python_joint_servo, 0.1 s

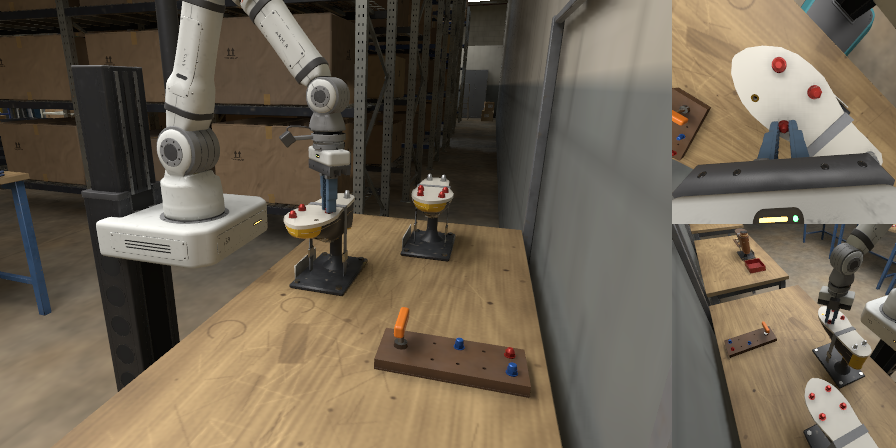R joints 6 9 131 0 39 -49, 426 -40 197, 1 0 -100, -68 73 0, 13. Torso joints 524. Camera 717 -894 442, -29 91 -30, 95 31 0
arm.servo_j([0.109, 0.165, 2.289, 0.000, 0.682, -0.857])
arm.gripper.move(0.013)
torso.move(0.524)

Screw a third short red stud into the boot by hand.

arm.servo_j([0.114, 0.164, 2.290, 0.010, 0.683, -0.354])
arm.gripper.move(0.000)
